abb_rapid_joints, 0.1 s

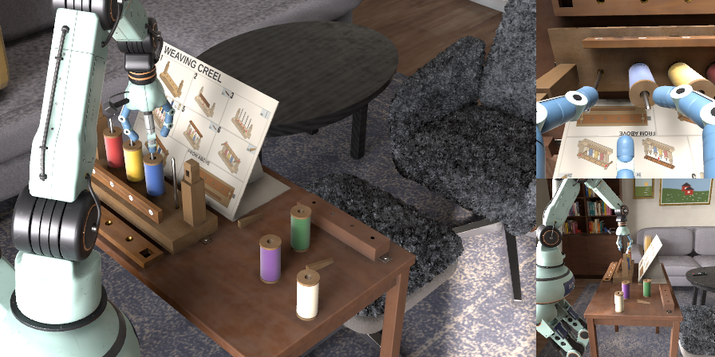R joints -39 19 107 -8 47 -16, 358 287 217, 2 0 -100, 50 87 1, 57, tips 0 -37 147, 32 18 147, -32 18 147. Torso joints 268. Base. Camera -518 -1058 1229, 55 60 -58, 74 -68 0
MoveAbsJ [-38.6,19.1,107.0,-8.3,46.7,-16.3], vmax, fine, tool0;
g_MoveTo 57.3;
Set_thumb [0.0,-36.8,146.8];
Set_index [31.9,18.3,146.8];
Set_middle [-31.6,18.0,146.6];
Set_torso [268.3];
Set_base [0.0,0.0,0.0];

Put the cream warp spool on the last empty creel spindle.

MoveAbsJ [-36.4,13.4,116.4,-7.8,43.4,-17.4], vmax, fine, tool0;
g_MoveTo 57.6;
Set_thumb [0.0,-37.1,146.3];
Set_index [32.3,18.5,146.4];
Set_middle [-31.8,18.3,146.2];
Set_base [-0.1,-0.1,0.0];
